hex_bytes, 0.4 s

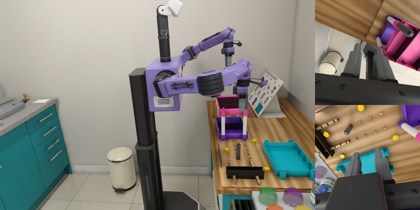R 396 461 1142, 0 100 0, 34 0 94, 28. L 467 333 1651, 0 100 -1, 9 -1 -100, 25. Base. Camera 1550, -3 33 94, 100 9 0

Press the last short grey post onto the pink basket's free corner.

8485B0BC37F97FF800B49800800800800800800BCB800800800
